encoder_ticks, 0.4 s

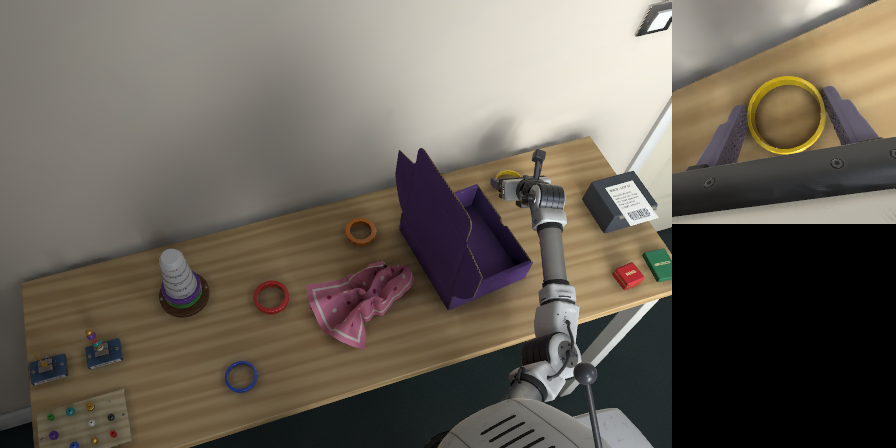R joints 64 74 -65 51 -109 51 -11, 918 -466 16, 73 -11 -68, -16 -99 -1, 74. Torso joints 557. Base. Camera 77 261 1359, 52 -17 -84, -28 -96 2
2772,2891,1307,2630,805,2634,1922,74,557,0,0,2048

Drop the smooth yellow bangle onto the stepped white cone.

2791,2945,1310,2707,799,2698,2003,61,557,0,0,2048
